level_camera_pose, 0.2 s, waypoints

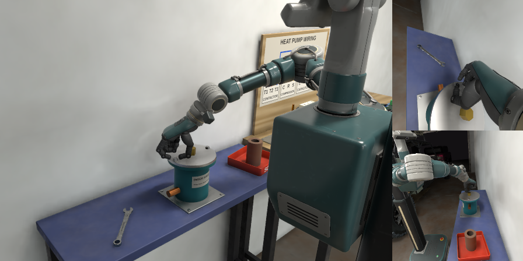R -54 477 933, -2 100 -1, -100 -2 -5, 10, tips 17 29 106, 17 65 108, 7 43 73, -10 40 64, -22 40 57. Camera 1407, 1 38 93, 100 -2 0
R487619483498600499400498495010t500500500i500500500m500500500r500500500l500500500

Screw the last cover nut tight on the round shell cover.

R486619484497600498406497466011m500500502r500500501l500500501
